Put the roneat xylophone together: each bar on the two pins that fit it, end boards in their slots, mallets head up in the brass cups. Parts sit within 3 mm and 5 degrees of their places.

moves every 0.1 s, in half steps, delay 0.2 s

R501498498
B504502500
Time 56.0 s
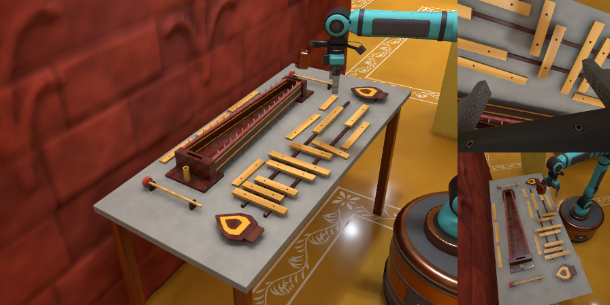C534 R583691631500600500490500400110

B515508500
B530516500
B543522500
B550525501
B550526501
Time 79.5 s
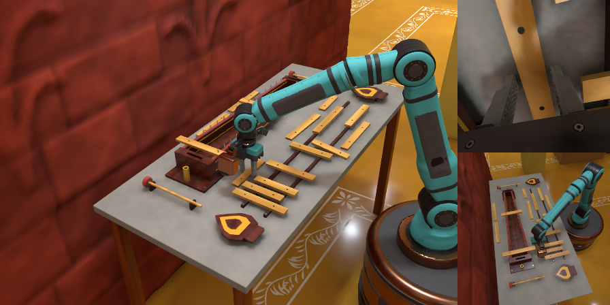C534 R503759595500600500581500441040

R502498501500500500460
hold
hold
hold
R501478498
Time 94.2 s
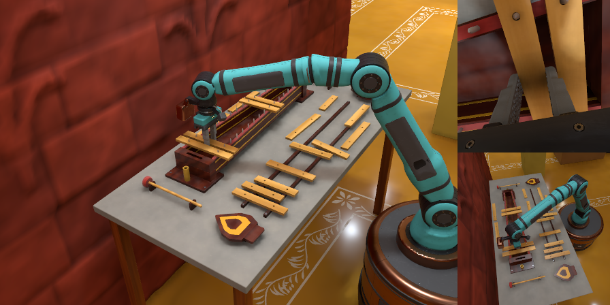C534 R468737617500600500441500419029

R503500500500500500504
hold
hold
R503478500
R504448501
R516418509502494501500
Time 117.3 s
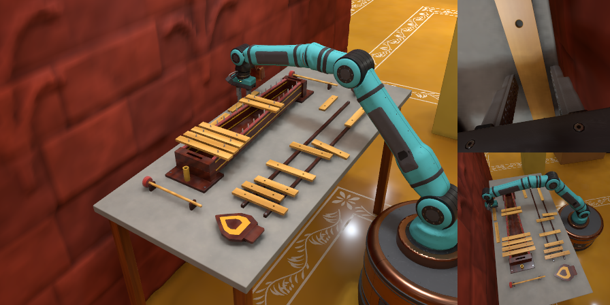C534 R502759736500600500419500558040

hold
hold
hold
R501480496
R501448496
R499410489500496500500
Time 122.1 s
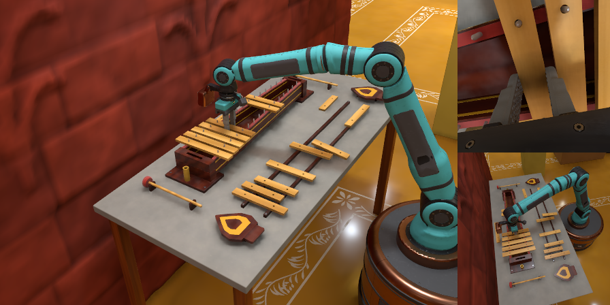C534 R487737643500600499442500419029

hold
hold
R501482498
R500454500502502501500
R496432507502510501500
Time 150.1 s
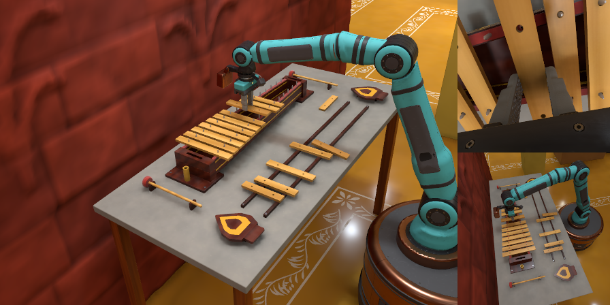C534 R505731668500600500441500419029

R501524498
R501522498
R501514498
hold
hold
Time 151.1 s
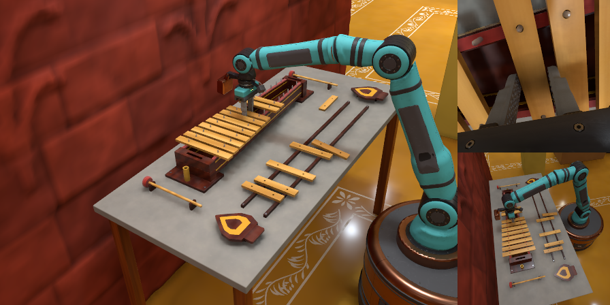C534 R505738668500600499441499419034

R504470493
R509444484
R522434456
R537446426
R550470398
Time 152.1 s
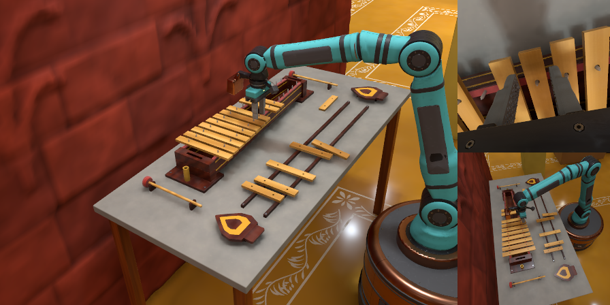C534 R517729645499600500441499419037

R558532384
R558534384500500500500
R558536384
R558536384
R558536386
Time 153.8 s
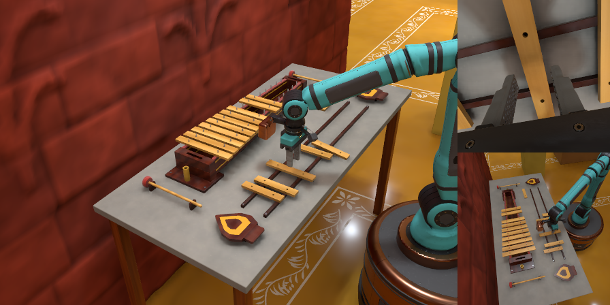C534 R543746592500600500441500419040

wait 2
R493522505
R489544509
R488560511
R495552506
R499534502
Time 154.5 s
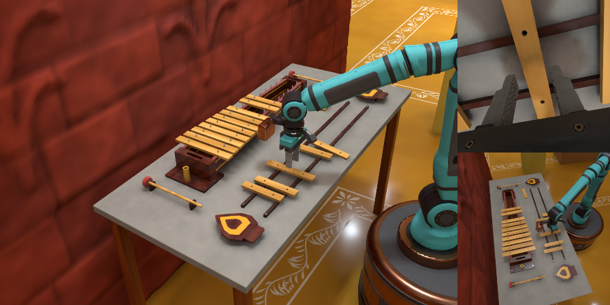C534 R542749592500600500441500419040

hold
hold
hold
R503498500500500500460
hold
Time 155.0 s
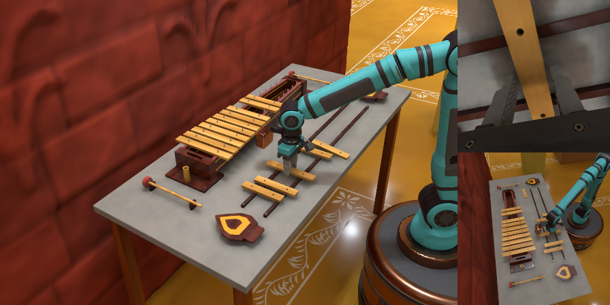C534 R541757593500600500441500419040

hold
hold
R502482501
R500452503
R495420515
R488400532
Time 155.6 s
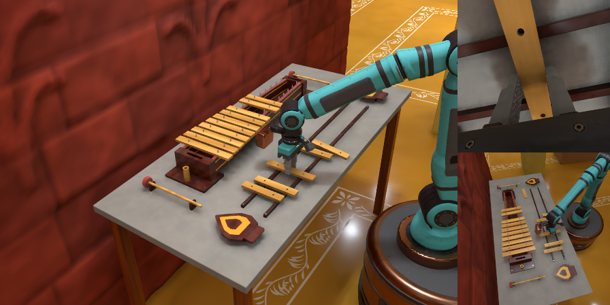C534 R542756593500600500441500419029

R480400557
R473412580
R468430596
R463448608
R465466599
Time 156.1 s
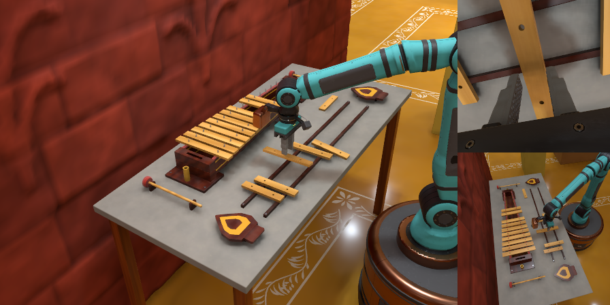C534 R538737602500600499441499419024

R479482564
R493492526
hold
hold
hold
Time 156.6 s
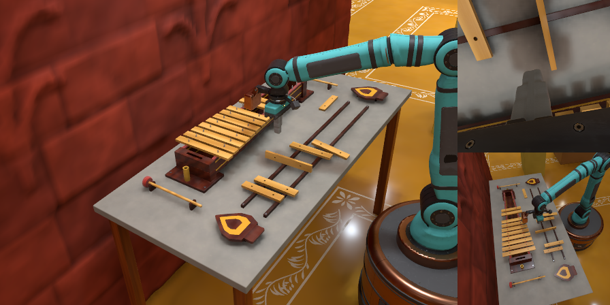C534 R532730619500600499441499419000

R503484497500500500513
R508474491498498499527
R517492475495494496500
R527526457491488495517
R535564441488484492500
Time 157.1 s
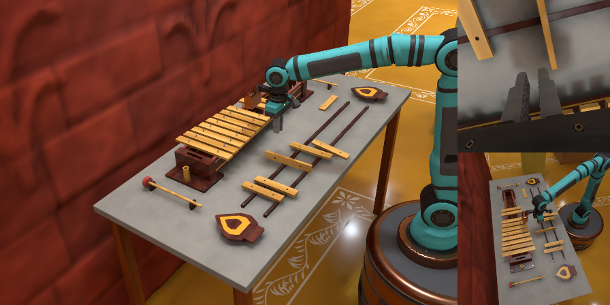C534 R532728619500600499442500419023

R540582435487482491500
R538582438488484492500
R532568448490486494500
R522540469
R510516485497496497500
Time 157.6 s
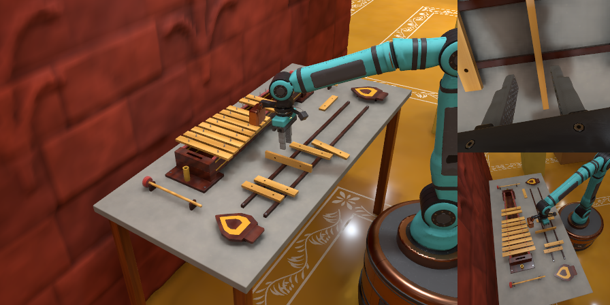C534 R539741607506599492451496413040

hold
R500498500
hold
R502500501
R499508502506506505500
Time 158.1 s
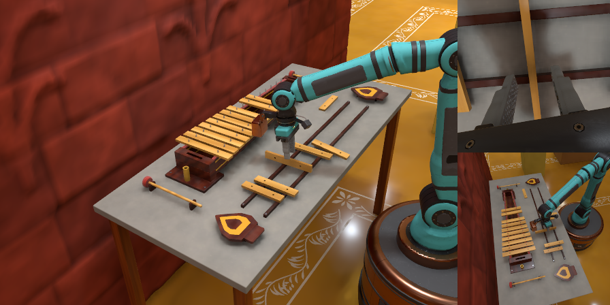C534 R542746603509599490454495411040

R497518503511512509500
R496530505515518513500
R496538505516518512500
R497542503513514509500
R499540502
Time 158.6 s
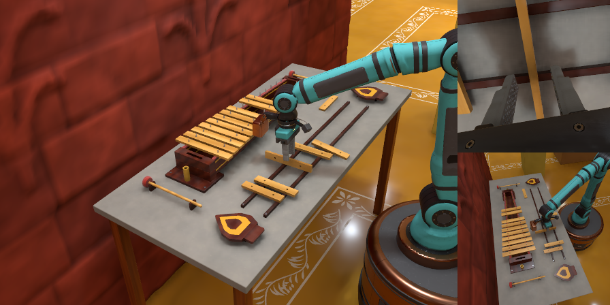C534 R541749604504600494449497414040

R500526500
R500512500
hold
hold
R503498500500500500460
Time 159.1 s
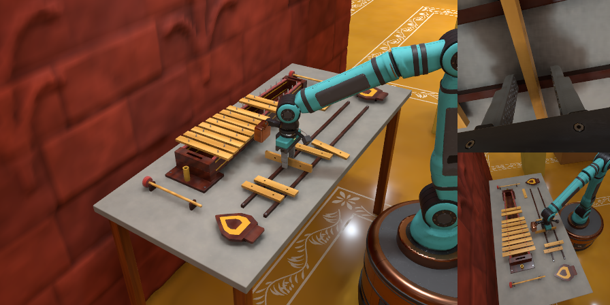C534 R540757604500600500444500417040

hold
hold
hold
hold
hold
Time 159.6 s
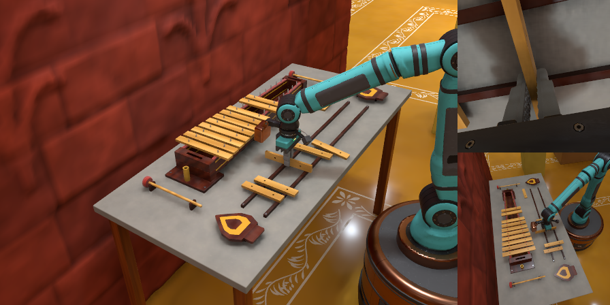C534 R540757604500600500444500417009

R500480500
R500448500
R498412509
R495386522
R485382542
R475390566
R467410588500502500500
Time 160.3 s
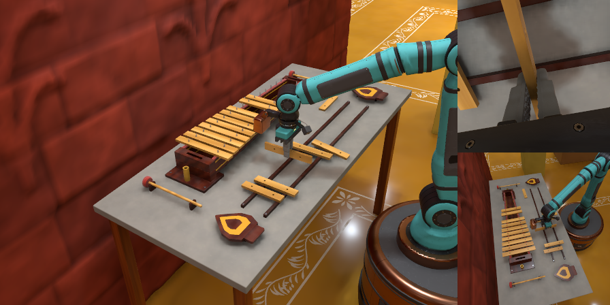C534 R540745606500600500444500417009

R460434605
R456456615
R454476621
R454490624
R453502626503502500500
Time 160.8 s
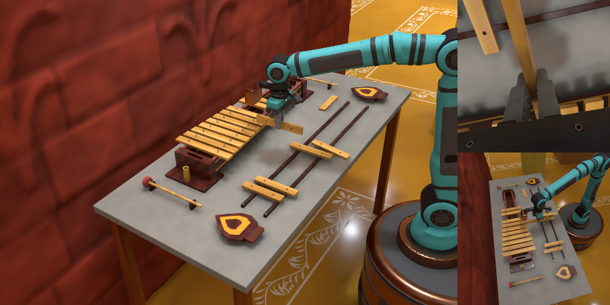C534 R532726624500600499443499418009

R453508626
R451512624
R453512623502502501500
R453514623
R456516613
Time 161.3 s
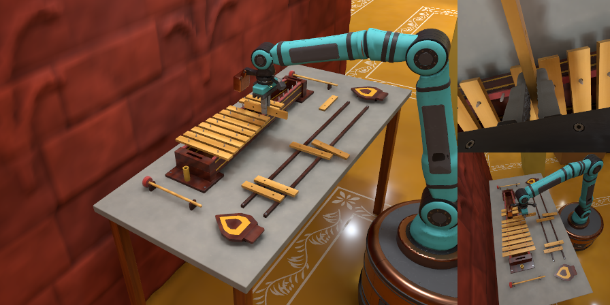C534 R521726652500600500442500418009

R463518595
R474516564
R487508534
R497500510
hold
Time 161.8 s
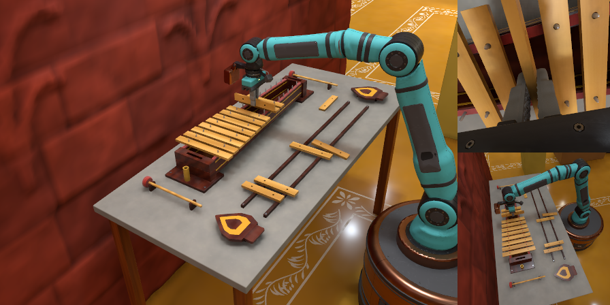C534 R512730675500600500442500419009

hold
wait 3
R501496496
hold
hold
hold
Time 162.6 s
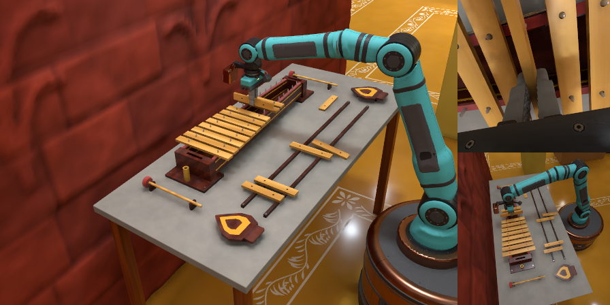C534 R511731677500600500442500419009

R512486495501500498500
R528474495505500497500
R563472491513500490500
R594480489520500486500
R618494485524500481500
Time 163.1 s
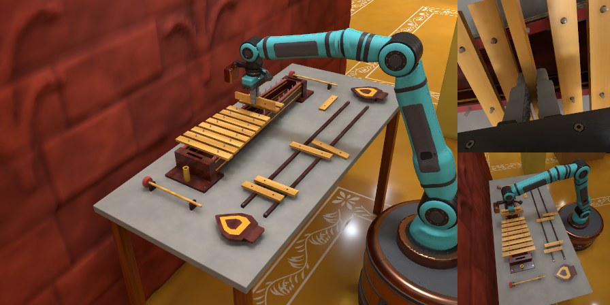C534 R514729676501600502442502419009

R628498486528500479500
R634502486530500478500
R635502484530500478500
R635504484530500478500
R634506486530500478500
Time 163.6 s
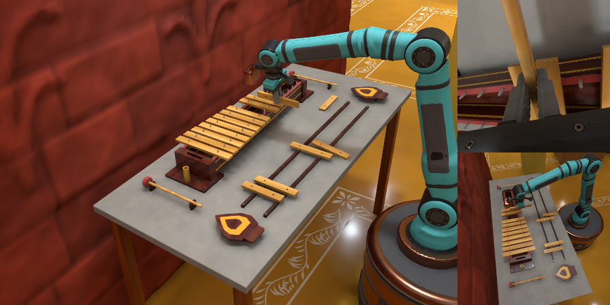C534 R540728674515597521444525421009

R634510486530500478500
R632514484528500479500
R629522485528502479500
R625532484527502478500
R618548485525500480500
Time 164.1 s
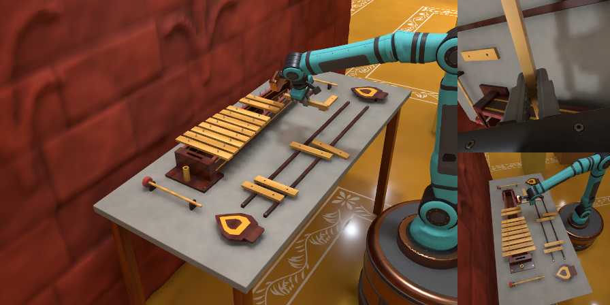C534 R569730671529587541449550430009

R608562485524500481500
R590580488520500486500
R569592491515500489500
R543588492509500492500
R522570495
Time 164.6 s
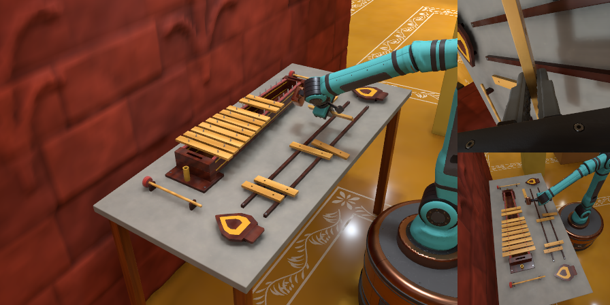C534 R592743668540573555457568441009

R508538497
R504516498
hold
hold
hold
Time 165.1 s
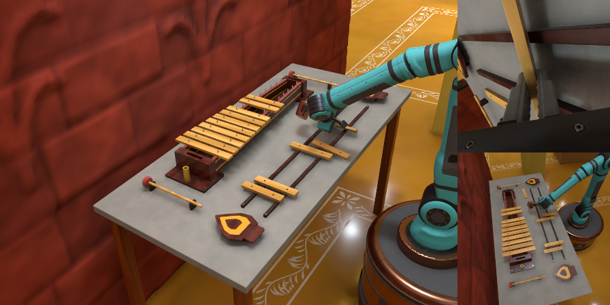C534 R596755668541571557459571443009

R501498498500500500514
hold
hold
hold
R497498495
R490496484
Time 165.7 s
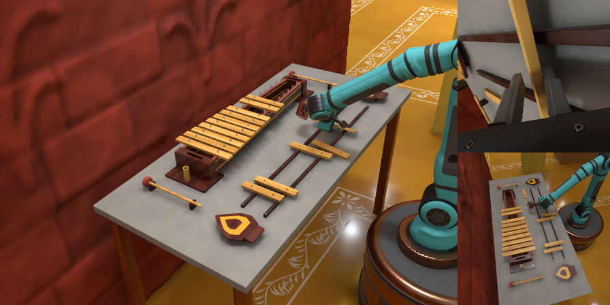C534 R596755668542571557459571443024

R482496474
R479496469
R479494469499500502500
R482492472495500503500
R487482478488500508500
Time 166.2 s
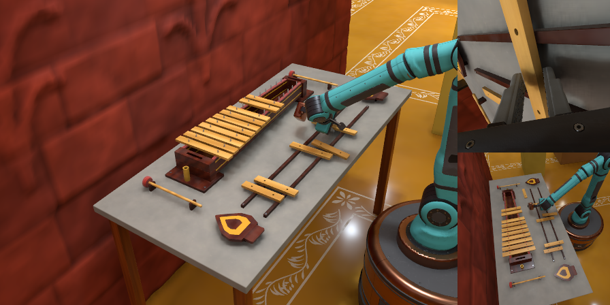C534 R593755664542571557459571443024

R492472485480500514500
R497462492475500520517
R498460493470500522500
R501464498468500525500
R503476503465500525500
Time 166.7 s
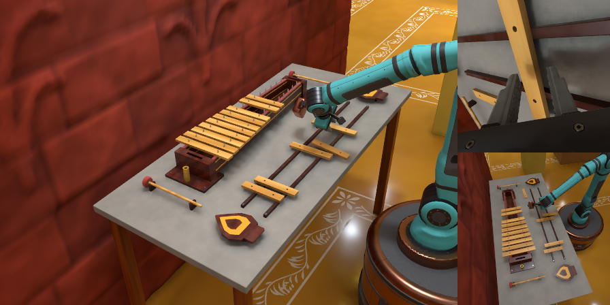C534 R591750660535581548453559435040

R508484509464500527500
R511492515464500527500
R513492516462500528500
R513494516462502528500
R513494516464500527500
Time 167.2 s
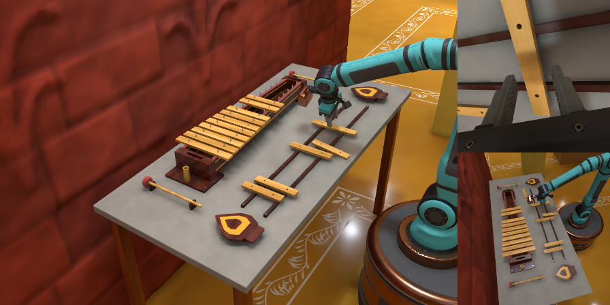C534 R592747662518595524445530422040

R511496515469500524500
R508494509479500519500
hold
hold
hold
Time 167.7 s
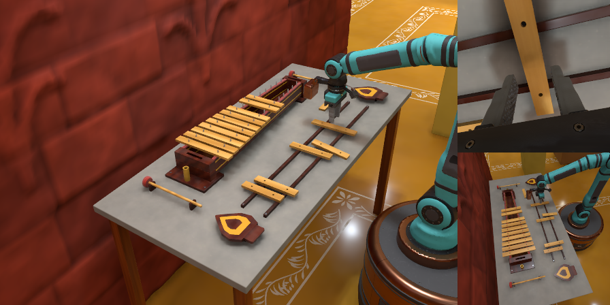C534 R594746665500600501442501419040

R504524498498502499500
R504546498
R504562498
R504552498
R504532498
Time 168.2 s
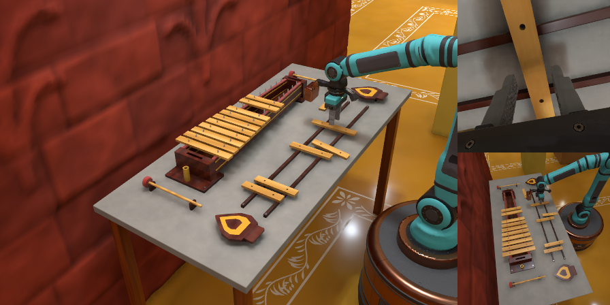C534 R594751665500600499441499419040

hold
R501502498
hold
R501498498500500500460
hold
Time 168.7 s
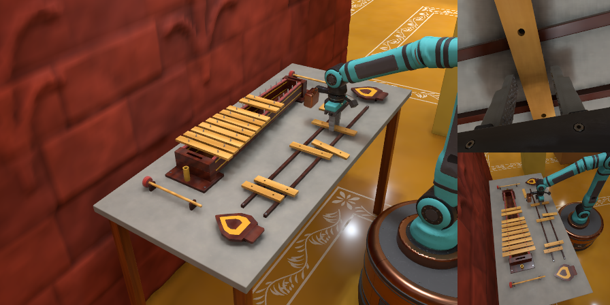C534 R594757665500600499441499419040

hold
hold
R500480497
R497448497
R483414501
R462394504
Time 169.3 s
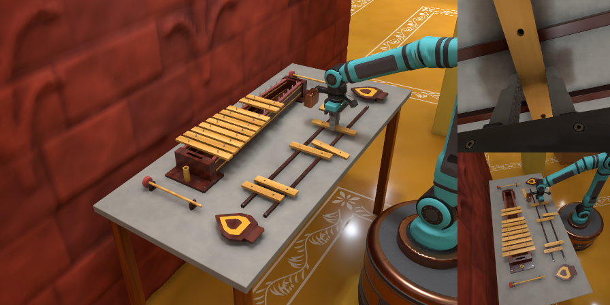C534 R594756665500600499441499419029

R434396509
R410410512
R390430514
R378450516500500500500
R372466517
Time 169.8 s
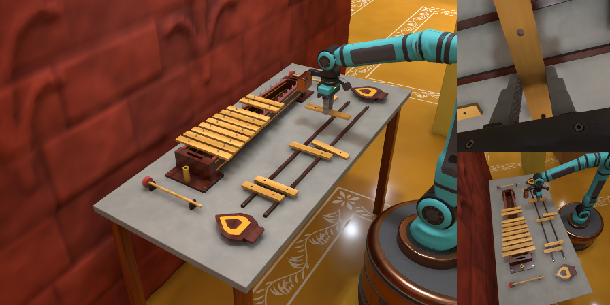C534 R584736666500600500441500419029

R368478518
R369488517
R368494518
R368496518
R368498518
